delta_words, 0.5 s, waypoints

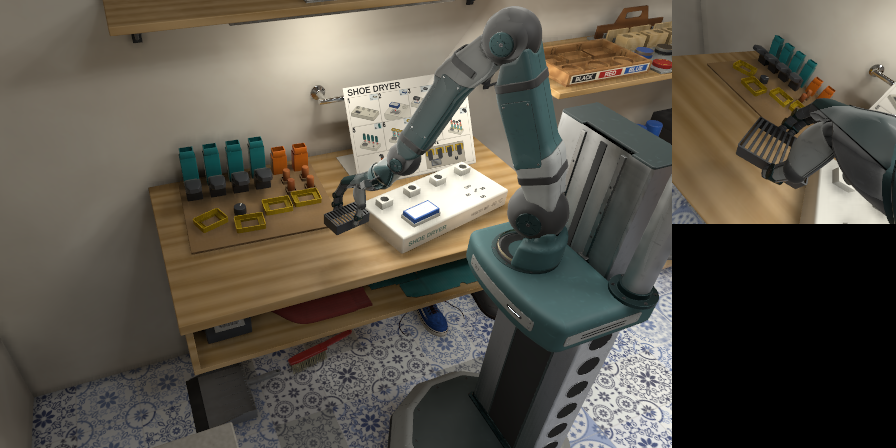R 38 827 1088, -22 96 -16, -57 1 82, 54, tips 15 10 124, 24 79 125, 6 79 125. Base. Camera 1751, 1 62 78, 100 -1 0

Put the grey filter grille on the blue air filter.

R right 0 tipaway 0 close 15t502526496i499488499m499487497 B459500500
